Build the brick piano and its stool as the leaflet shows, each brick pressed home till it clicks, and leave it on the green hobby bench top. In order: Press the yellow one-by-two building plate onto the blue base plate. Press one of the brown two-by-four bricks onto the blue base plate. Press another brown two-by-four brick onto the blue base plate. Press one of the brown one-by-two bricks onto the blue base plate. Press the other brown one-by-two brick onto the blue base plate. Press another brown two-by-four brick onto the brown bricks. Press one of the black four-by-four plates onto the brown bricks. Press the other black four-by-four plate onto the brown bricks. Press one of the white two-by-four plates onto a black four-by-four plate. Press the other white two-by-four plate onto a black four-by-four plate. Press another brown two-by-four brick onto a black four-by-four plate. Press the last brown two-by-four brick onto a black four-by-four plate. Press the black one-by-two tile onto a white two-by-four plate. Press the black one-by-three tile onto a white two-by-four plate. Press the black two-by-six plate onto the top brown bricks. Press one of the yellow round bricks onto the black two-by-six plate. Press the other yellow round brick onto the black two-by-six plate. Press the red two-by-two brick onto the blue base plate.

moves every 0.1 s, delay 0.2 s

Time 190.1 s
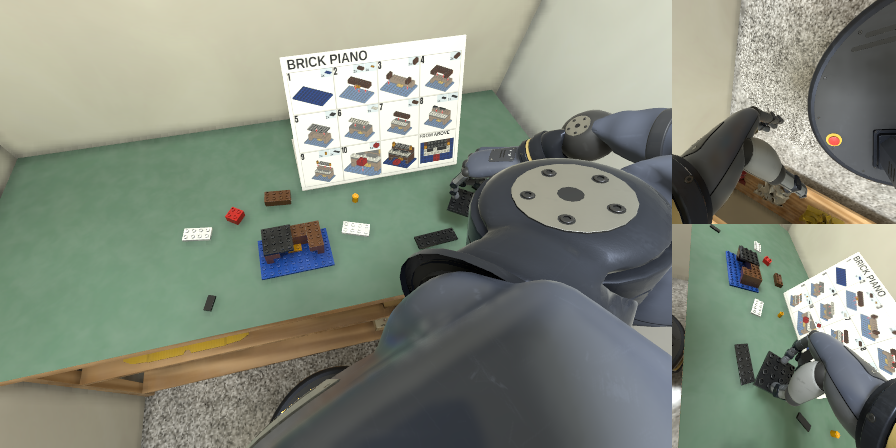C557 R566627350501600500409501541020t515523625i516572625m507545563r490542556l478542551e619532286 L456742185565566462569428493096t515512623i521394624m504394625r487393622l472396602e473624173 E457558

R483494497500496501500
R490496499
R495498500500499500500
R498500500
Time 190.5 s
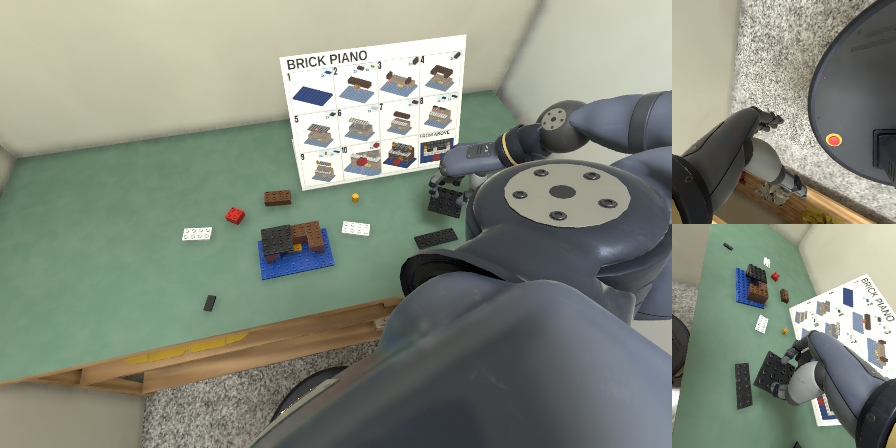C557 R556624349500600500406500534020t515523625i516572625m507545563r490542556l478542551e618529292 L456742185565566462569428493096t515512623i521394624m504394625r487393622l472396602e473624173 E457558

hold
hold
hold
Re503509494
Re506520487
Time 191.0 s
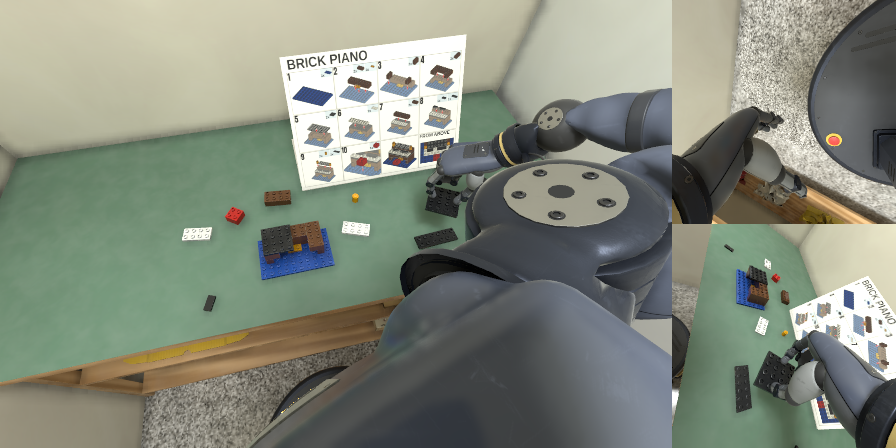C557 R555624349500600500406500533020t515523625i516572625m507545563r490542556l478542551e618528293 L456742185565566462569428493096t515512623i521394624m504394625r487393622l472396602e473624173 E457558

Re506524486
Re505526486
Re504528486
Re503533485
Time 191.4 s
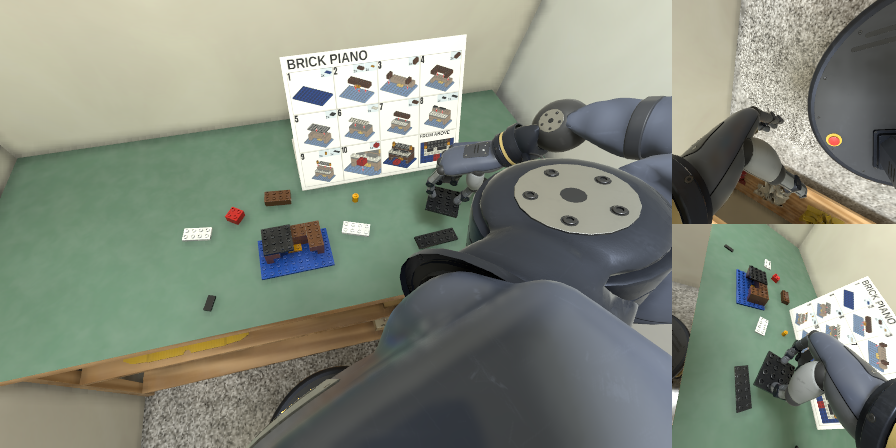C557 R555624349500600500406500534020t515523625i516572625m507545563r490542556l478542551e619535289 L456742185565566462569428493096t515512623i521394624m504394625r487393622l472396602e473624173 E457558

Re502533483
Re499536486
Re497537487
Re495539487
